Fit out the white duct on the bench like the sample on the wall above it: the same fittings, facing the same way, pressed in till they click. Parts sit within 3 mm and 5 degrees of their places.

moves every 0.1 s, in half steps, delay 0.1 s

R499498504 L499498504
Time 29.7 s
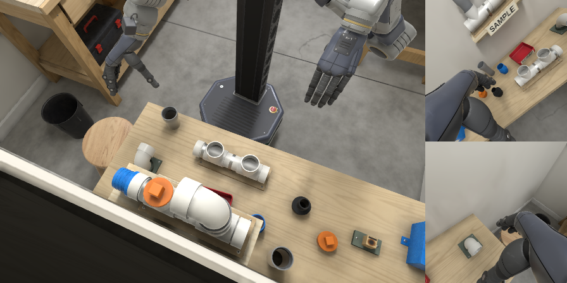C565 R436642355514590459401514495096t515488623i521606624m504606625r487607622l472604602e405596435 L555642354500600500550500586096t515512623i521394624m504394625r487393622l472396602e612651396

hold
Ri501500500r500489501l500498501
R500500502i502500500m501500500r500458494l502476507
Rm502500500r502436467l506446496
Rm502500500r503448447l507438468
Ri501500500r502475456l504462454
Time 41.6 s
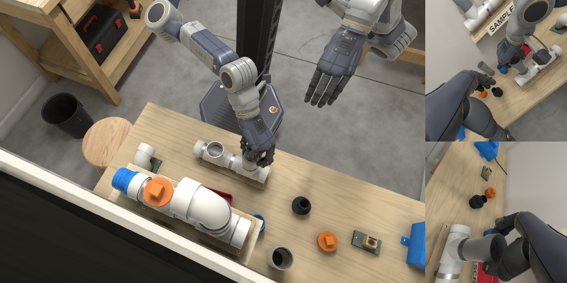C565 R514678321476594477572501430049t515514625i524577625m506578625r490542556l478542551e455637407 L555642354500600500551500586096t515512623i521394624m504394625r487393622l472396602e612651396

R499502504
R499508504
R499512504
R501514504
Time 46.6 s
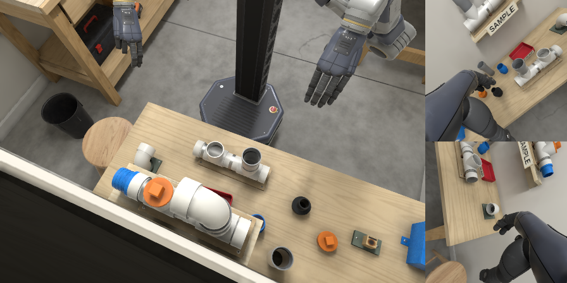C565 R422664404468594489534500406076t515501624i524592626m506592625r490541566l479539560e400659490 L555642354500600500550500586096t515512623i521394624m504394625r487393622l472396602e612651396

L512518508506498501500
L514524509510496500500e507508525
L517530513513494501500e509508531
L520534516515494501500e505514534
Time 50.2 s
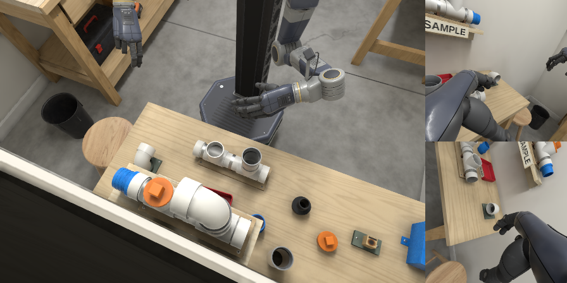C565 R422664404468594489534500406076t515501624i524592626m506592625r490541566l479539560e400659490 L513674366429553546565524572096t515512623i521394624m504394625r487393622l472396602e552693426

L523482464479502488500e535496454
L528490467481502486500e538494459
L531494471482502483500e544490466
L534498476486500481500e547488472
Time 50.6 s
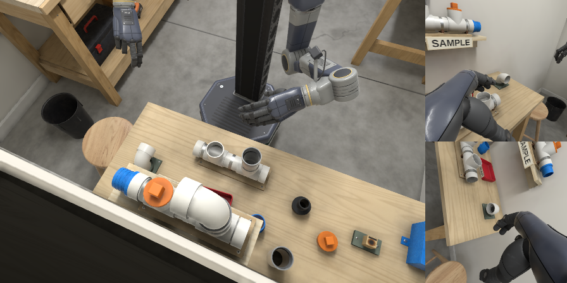C565 R422664404468594489534500406076t515501624i524592626m506592625r490541566l479539560e400660490 L519671357436567538569528566096t515512623i521394624m504394625r487393622l472396602e559692415

L539504481488500480500e548488477
L540508485490500482500e550486483
L540510487494500481500e549484490
L541512491496500480500e547484492
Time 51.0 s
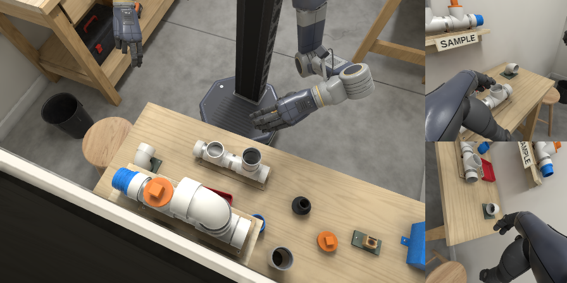C565 R422664404468594489534500406076t515501624i524592626m506592625r490541566l479539560e400660490 L527672353448579532573523564096t515512623i521394624m504394625r487393622l472396602e570689410

L542514495496500480500e547484498
L540516498498500482500e544484503
L539516500501500484500e540484504
L537516502501500485500e536486507
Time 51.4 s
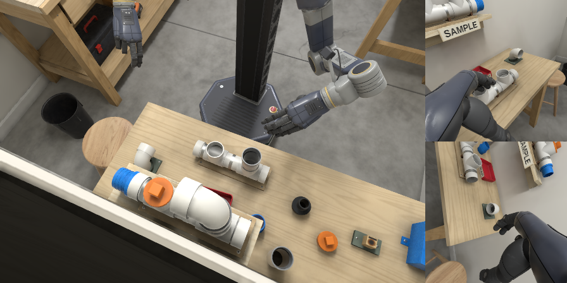C565 R422664404468594489534500406076t515501624i524592626m506592625r490541566l479539560e400659490 L537676351460586530576513564096t515512623i521394624m504394625r487393622l472396602e580685409

L536516505501500487500e532486507
L532514505501500487500e530486508
L526512505502500489500e526488507
L522510506502500491500e520490506
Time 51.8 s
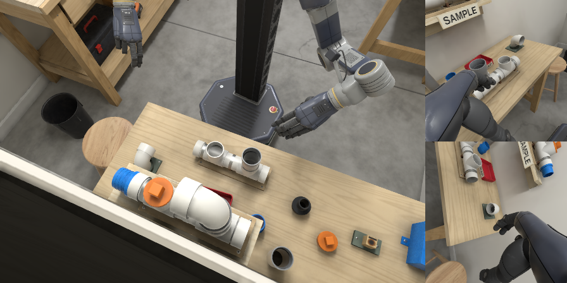C565 R422664404468594489534500406076t515501624i524592626m506592625r490541566l479539560e400659490 L544680352468590531577505564096t515512623i521394624m504394625r487393622l472396602e588682411

L520508506503498493500e516492507
L515506505501498494500e511494506
L509504504e509496502
Le504498499
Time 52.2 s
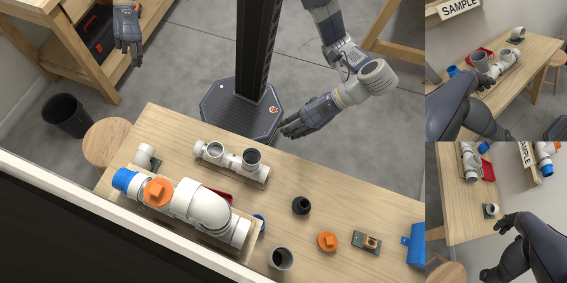C565 R422664404468594489534500406076t515501624i524592626m506592625r490541566l479539560e400659490 L548682353473591532576500565096t515512623i521394624m504394625r487393622l472396602e591681413

hold
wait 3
L501498504
hold
hold
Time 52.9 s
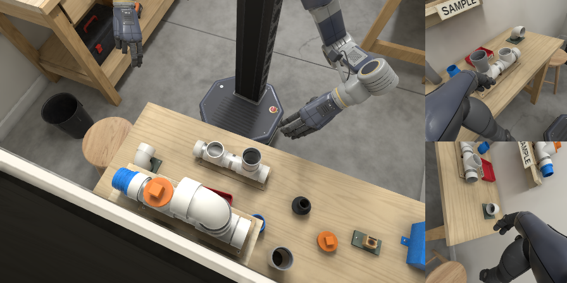C565 R422664404468594489534500406076t515501624i524592626m506592625r490541566l479539560e400659490 L549682353473591532576500564096t515512623i521394624m504394625r487393622l472396602e592681413

hold
B505505503
B513516508
B522527513
B529536517
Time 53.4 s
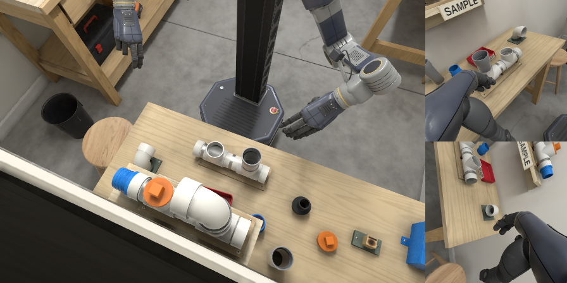C565 R423664401469594488535499406076t515501624i524592626m506592625r490541566l479539560e401660485 L550681351473591531576501565096t515512623i521394624m504394625r487393622l472396602e594681410

B534541520
B535543521
B534542520
L499496508 B530537517
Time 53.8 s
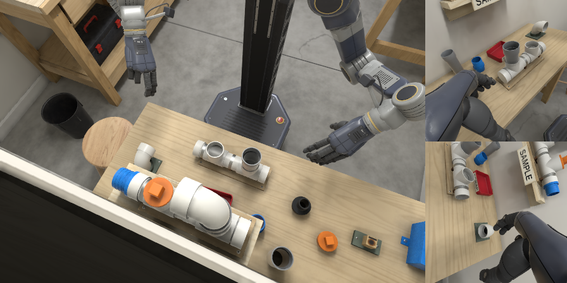C565 R437664372469594487540500409076t515501624i524592626m506592625r490541566l479539560e409659457 L567682330470591530572500570096t515512623i521394624m504394625r487393622l472396602e605681394

L501496508500500500500 B523528514
B514517509
B505507503
hold
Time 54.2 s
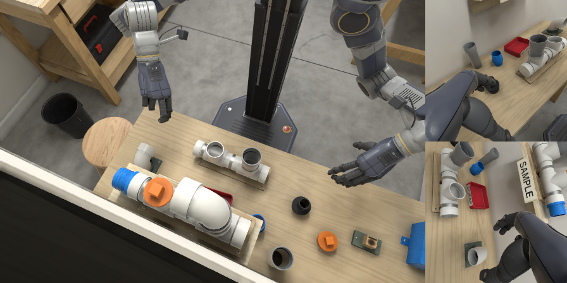C565 R448664353469594486544501410076t515501624i524592626m506592625r490541566l479539560e415660437 L579683317469590529569500573096t515512623i521394624m504394625r487393622l472396602e614681382

hold
hold
hold
L502502496
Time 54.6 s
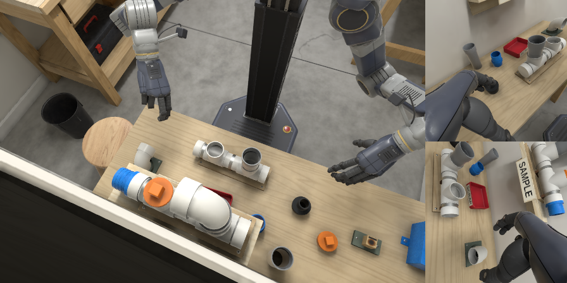C565 R447664354470594485544500410076t515501624i524592626m506592625r490541566l479539560e416660437 L578682318469591529569500573096t515512623i521394624m504394625r487393622l472396602e614681382

hold
hold
hold
hold
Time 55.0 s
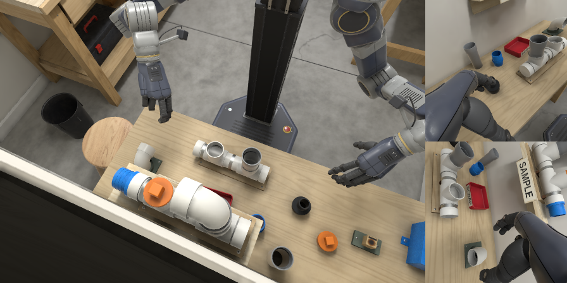C565 R447664353470594485544500410076t515501624i524592626m506592625r490541566l479539560e416659436 L579682317469591529569500573096t515512623i521394624m504394625r487393622l472396602e615681382

R515504486t500501500i500501500
R531512467t501508501i500497500m500496500l500500499
R549518447498498502500t500502500i500498500m500498500
R564522431498496504500t500510500i500496500m500495499
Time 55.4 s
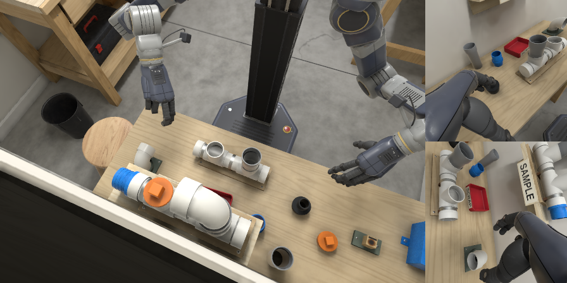C565 R450666350470594485544500410074t515503624i524592626m506592625r490541566l479539560e415659432 L579682317469591529569500573096t515512623i521394624m504394625r487393622l472396602e615681382

R571526423498496504500t500498500i500500499m500501500
R575530420498496504500t500497500m500501500l500500501e521492404
R577532422496496502500i500501500e529492409
R577536424496496502500e538496416
